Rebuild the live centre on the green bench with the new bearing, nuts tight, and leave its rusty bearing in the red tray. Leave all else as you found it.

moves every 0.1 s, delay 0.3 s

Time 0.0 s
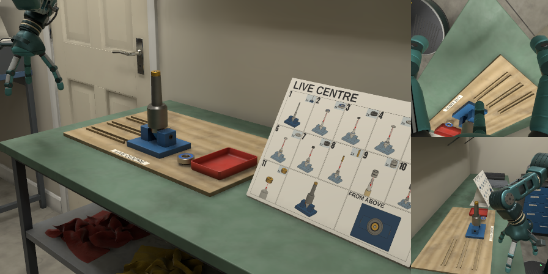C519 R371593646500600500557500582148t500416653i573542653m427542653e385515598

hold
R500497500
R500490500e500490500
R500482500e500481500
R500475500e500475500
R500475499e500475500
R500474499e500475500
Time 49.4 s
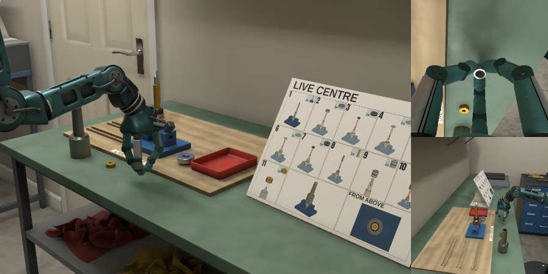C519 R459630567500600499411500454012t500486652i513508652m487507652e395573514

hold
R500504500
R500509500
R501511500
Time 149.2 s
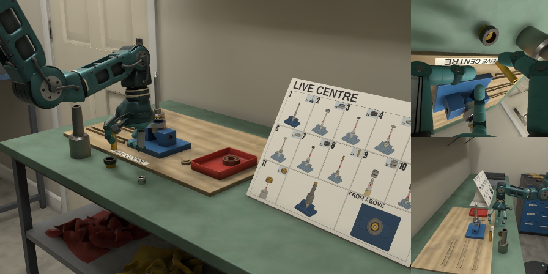C519 R440625593470585543451447570045t500486636i534520653m467519652e407569530

R498503499500501501500
hold
hold
R500506500
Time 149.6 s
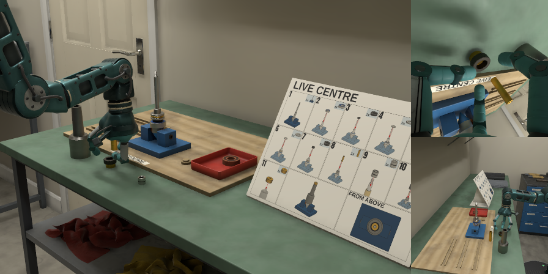C519 R436628592471585544453447571045t500486636i534520653m467519652e404570527

R499511500
R499514500
R500512500
R500509502
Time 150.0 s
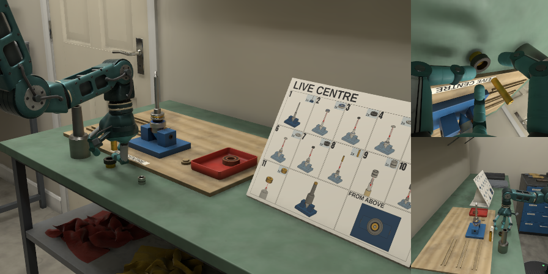C519 R436630592471585544454447571045t500486636i534520653m467519652e404570527

R499505502
R499502502
hold
hold
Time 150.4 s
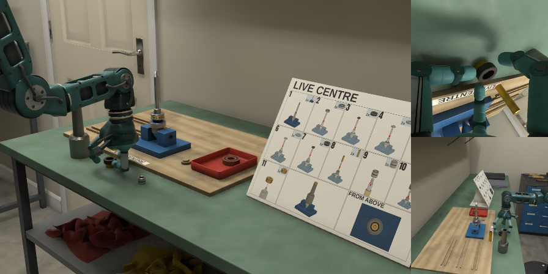C519 R436634592471585544454447571045t500486636i534520653m467519652e404570527

Ri491495500m508496500
Ri493496501m507496501
Ri493496501m507496501
Ri492495500m508496500
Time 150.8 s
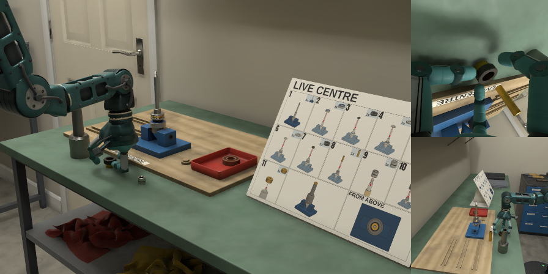C519 R436635593471585544454447571043t500486636i532519653m468519652e404570528

Ri493496499m507496499
hold
Ri494497498m505497499
Ri492495497m507496498
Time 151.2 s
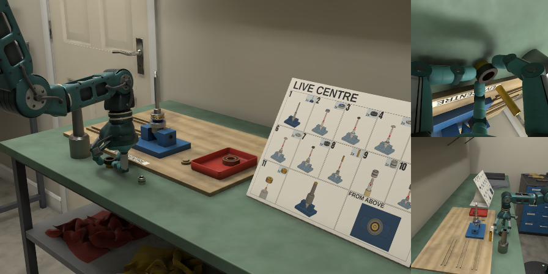C519 R436635593471585544454447571029t500486636i524514653m476514653e404570528

Ri489494496m509495498
Ri489493496m510494497
Ri488493495
Ri488493495m512493495
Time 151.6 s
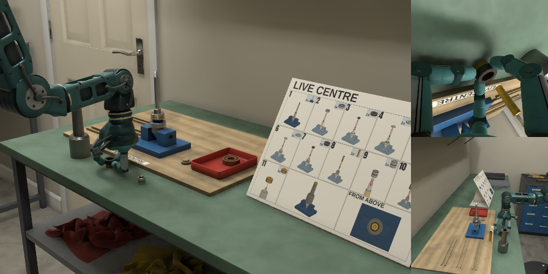C519 R436635593471585544454447571028t500486636i522513653m477513653e404570528

R500499500
R500495500
R500489500
R502485502500497500500
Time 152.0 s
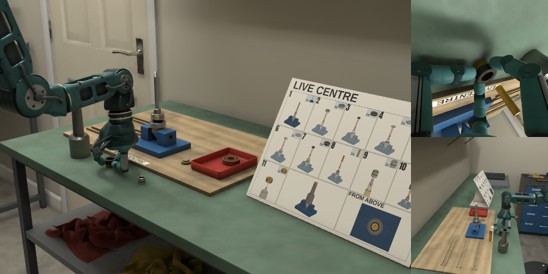C519 R436634592471585544454447571027t500486636i522512653m477513654e404570527

R504482504500493500500
R509473510500489500500
R514464515500486500500
R519456520500483500500
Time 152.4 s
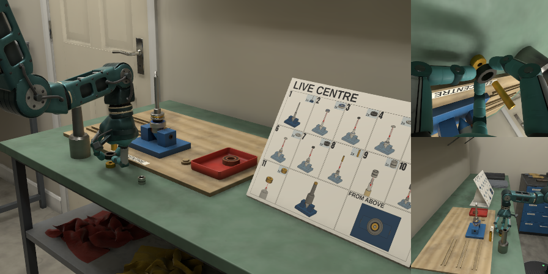C519 R436629593469585543451447569027t500486636i522512653m477513654e405570529

R520453522500482500500
R521451523500482500500
R520452523499483500500
R520451524500483499500
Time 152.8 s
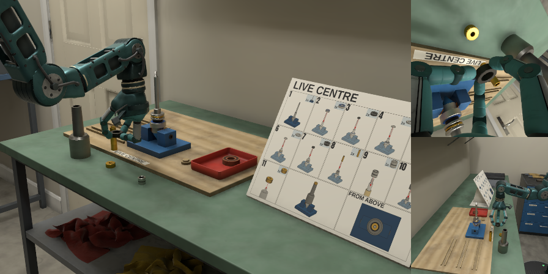C519 R443612600460585535436447556027t500486636i522512653m477513654e414564539

R518451524500483499500
R518451524500484500500
R518453525500486500500
R519460523
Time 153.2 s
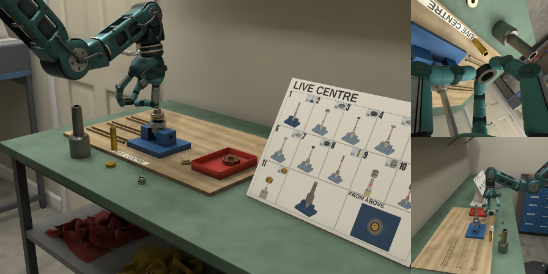C519 R451592610454585524424448539027t500486636i522512653m477513654e425552553

R520470520500502500500
R524482515501513500500
R526493511501520500500
R520503507501518500500
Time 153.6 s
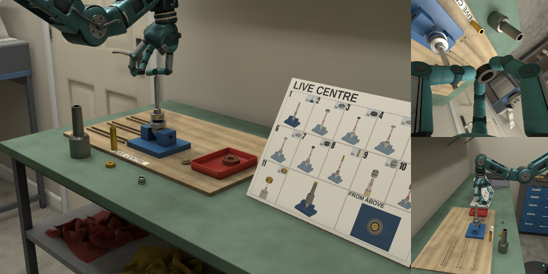C519 R458575619451585518421448531027t500486636i522512653m477513654e433536564

R512507504501511500500
R504506501500505500500
hold
R500500500
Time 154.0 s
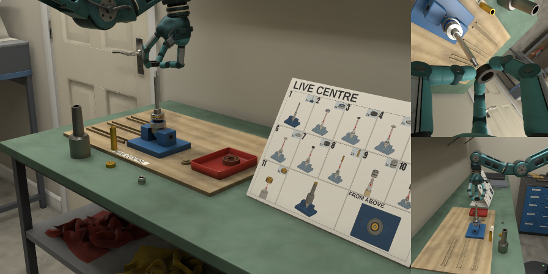C519 R467575623456585530430447547027t500486636i522512653m477513654e438530565

hold
hold
R500506500
R499513500
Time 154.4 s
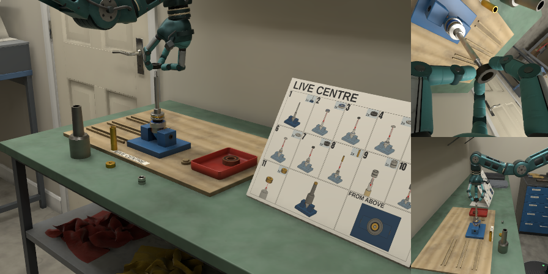C519 R467576623457585530430447548027t500486636i522512653m477513654e438530565

R498519499500502500500
R499523499500506500500
R499530499500510500500
R499536498500512500500
R498539498500513500500
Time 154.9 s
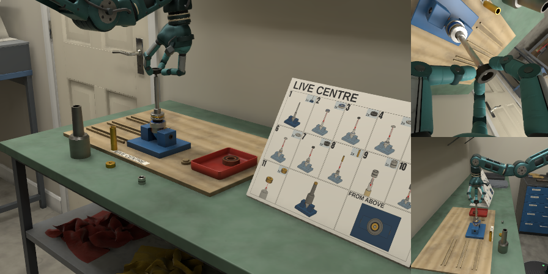C519 R467581623457585531431447550027t500486636i522512653m477513654e437533564

R498537498500513500500
R499529499500511500500
R499519499500507500500
R500509500
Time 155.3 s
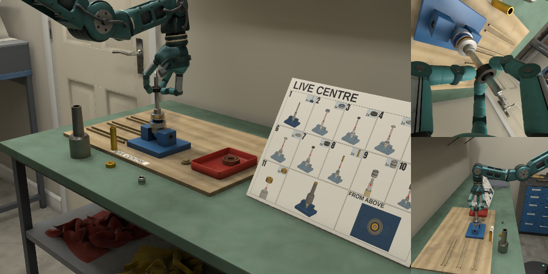C519 R466596622463585538441447561027t500486636i522512653m477513654e434538561

R500503500500501499500
hold
R499500500500500500500
hold
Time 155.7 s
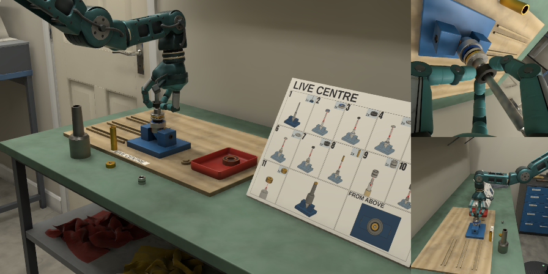C519 R466603622466585541446447566027t500486636i522512653m477513654e433540560

R500499500
hold
hold
R500502499
R501505499
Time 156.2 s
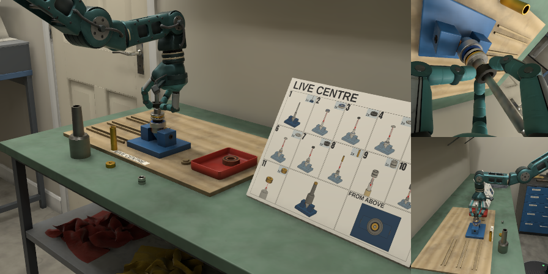C519 R466603622466585541446447566027t500486636i522512653m477513654e433540560

R501506499
R501504500
R500502500
hold
hold
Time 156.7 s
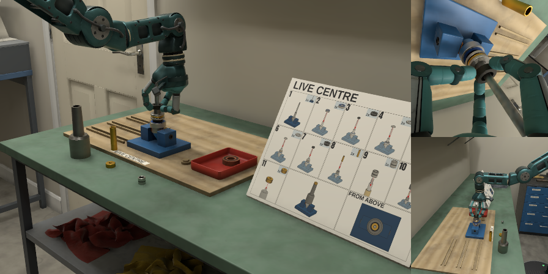C519 R466605622466585541446447566027t500486636i522512653m477513654e434540560

R500500501
R499500501
R499501501
hold
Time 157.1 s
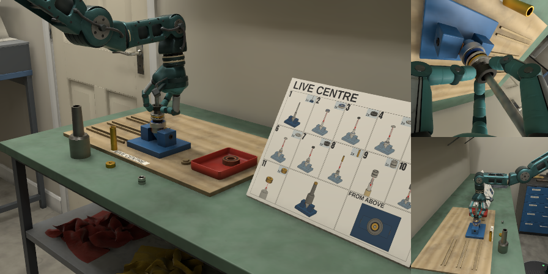C519 R466606622466585541446447566027t500486636i522512653m477513654e434539561

R500501500
hold
hold
hold
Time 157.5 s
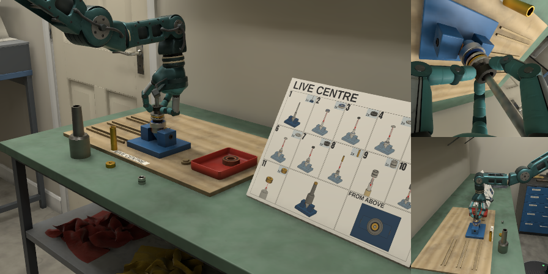C519 R466606622466585541446447566027t500486636i521512653m477513654e434539561

R500502500
R500504500
hold
R500501500
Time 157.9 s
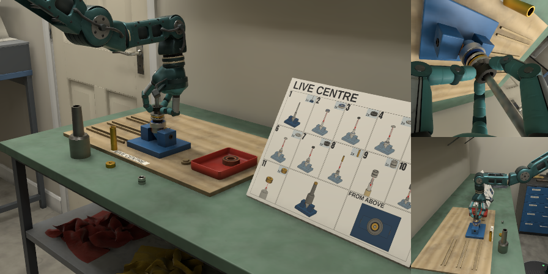C519 R466606622466585541446447566027t500486636i522512653m477513654e434539561

hold
hold
R497500499500521500500
R493500497500543500500
R491500498500556500500m503498499
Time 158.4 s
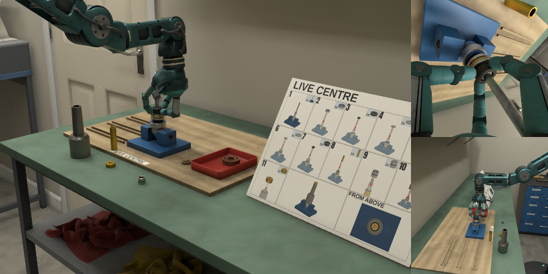C519 R466607622466585541446447566027t500486636i522512653m477513654e434539561

R490500500500560500500m505497498
R490500502500560500500i490495496m507496496
R492500504501560501500i493496498m510494496
R495500503501545501500i495497498m513493495
